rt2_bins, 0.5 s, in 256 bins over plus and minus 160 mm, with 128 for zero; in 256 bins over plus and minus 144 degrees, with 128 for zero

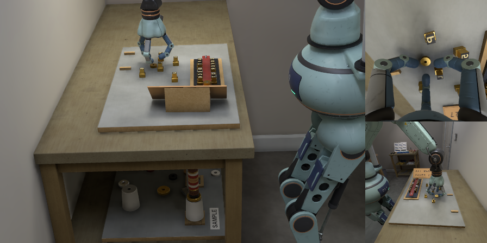R 549 -109 43, 1 0 -100, -72 70 -1, 34, tips 0 -25 133, 22 13 133, -22 12 133. Base. Camera 390 1538 722, 4 -87 -49, -100 -2 -4

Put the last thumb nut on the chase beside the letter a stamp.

0 129 128 116 128 128 128 194 128 128 128 128 128 128 128 128 128 128 128 128
